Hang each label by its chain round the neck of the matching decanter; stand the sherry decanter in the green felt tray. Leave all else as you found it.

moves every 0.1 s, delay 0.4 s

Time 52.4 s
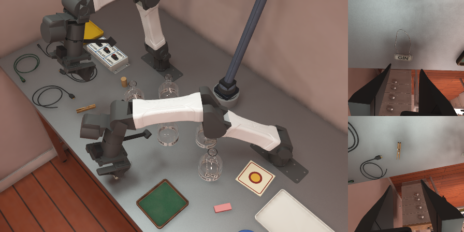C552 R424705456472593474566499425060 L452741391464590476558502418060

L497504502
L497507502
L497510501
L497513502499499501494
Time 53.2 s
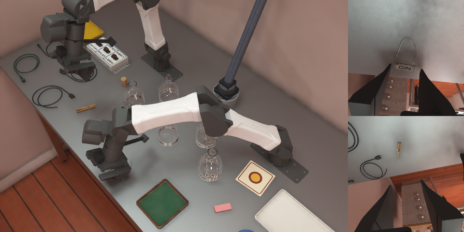C552 R424705456472592474566499425060 L450749391462589474563504422058

hold
L499513501500499499494
hold
L498512501500500499494
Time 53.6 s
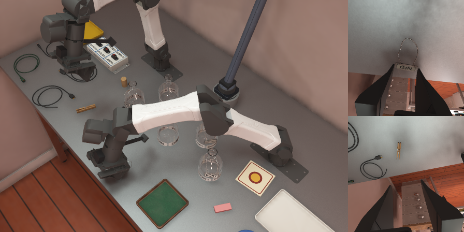C552 R424705456472592474566499425060 L450749392461588474563504422044

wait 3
L498494502499500501500
L497476503498500502500
L500459504498501503500
L502447507498503504500
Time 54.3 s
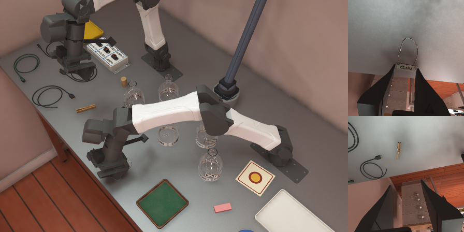C552 R424705456472592474566499425060 L450749392461588473563504422044

L509440512498505504500
L516434517498507504500
L524437521499508502500
L530444523500509500500
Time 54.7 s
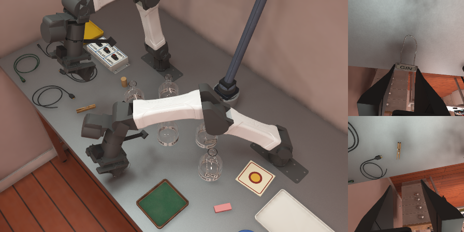C552 R424705456472592474566499425060 L451740393460588473562503421044

L535451525500510499500
L539455525500511499500
L544461525501512497500
L547467525501513496500
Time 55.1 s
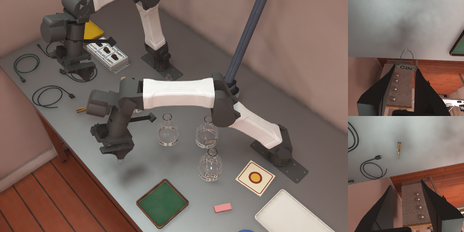C552 R424705456472592474566499425060 L459722400459588476554502416044

L549472524501513496500
L551476524501514496500
L553480526502514496500
L552486528502514496500
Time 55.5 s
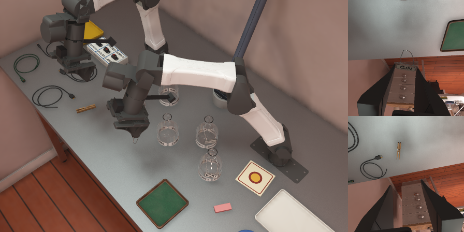C552 R424705456472592474566499425060 L473707409458589482542502409044

L543497529502512497500
L531508529502510498500
L517516523
L505516516500503500500
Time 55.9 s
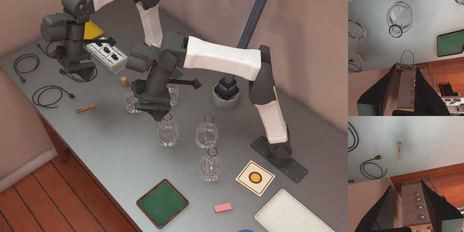C552 R424705456472592474566499425060 L491701418460591491527502404044

L500510509
hold
hold
hold
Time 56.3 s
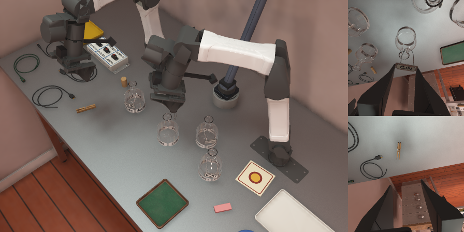C552 R424705456472592474566499425060 L498706427463593495518502402044

hold
hold
hold
L496508499
